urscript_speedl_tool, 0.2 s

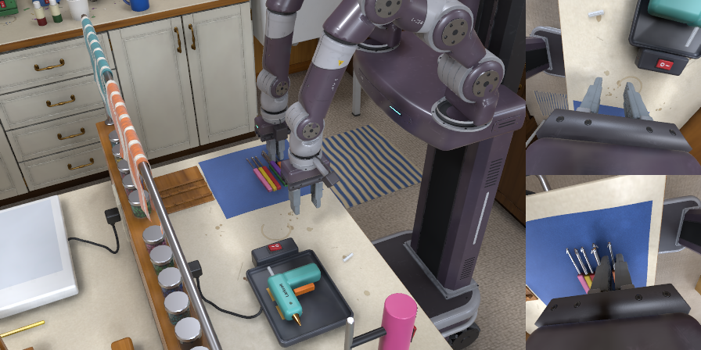R -8 960 1225, 0 100 0, 92 0 40, 12. L 56 882 945, 1 100 0, -93 1 -38, 40. Base. Camera 1780, -3 64 77, 100 4 0

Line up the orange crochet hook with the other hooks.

speedl(in_tool([-0.002, -0.003, 0.021, 0.00, 0.00, 0.00]), a=5) # right
rq_move(222) # right
speedl(in_tool([0.000, 0.000, 0.000, 0.00, 0.00, 0.00]), a=5) # left
rq_move(146) # left
set_base([0.000, 0.000, 0.00])
